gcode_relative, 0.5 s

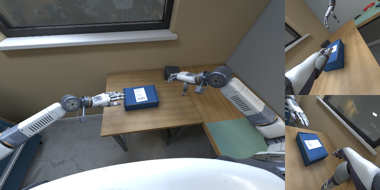R 498 -252 1058, 17 13 -98, 78 59 21, 96, tips 15 -12 123, 21 105 124, 4 106 125, -13 106 121, -28 104 103. L 472 140 957, 13 -27 -96, -40 87 -30, 29, tips 55 -104 74, 27 -143 97, 4 -153 102, -17 -142 101, -39 -121 88. Base. Head -7 52. Camera 125 -9 1501, 61 -7 -79, -12 -99 0

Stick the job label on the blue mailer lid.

T1 M100 (ring) 0.0 1.1 0.2
T2 G91 G1 X-38.8 Y62.3 Z27.6 A-0.8 B-0.1 C11.0 S28.7
